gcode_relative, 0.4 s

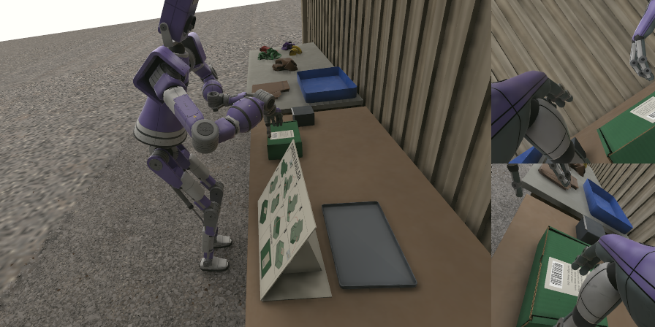R 446 -98 931, 2 7 -100, 31 95 8, 84, tips 15 -3 125, 21 96 126, 4 96 126, -13 95 122. L 357 127 947, 72 -11 -69, -68 10 -72, 96, tips 15 12 123, 21 -105 124, 4 -106 125, -12 -107 122. Base. Camera 453 -1324 1532, -11 84 -53, 99 4 -13

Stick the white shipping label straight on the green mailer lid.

T1 G91 G1 X-2.2 Y-57.1 Z23.6 A3.2 B-1.1 C-6.5 S96.0
T1 M100 (thumb) -0.2 -4.3 -1.3
T1 M100 (index) 0.1 5.7 -1.8
T1 M100 (middle) 0.1 3.7 -0.4
T1 M100 (ring) 0.0 6.5 0.2
T2 G91 G1 X-0.2 Y0.4 Z0.2
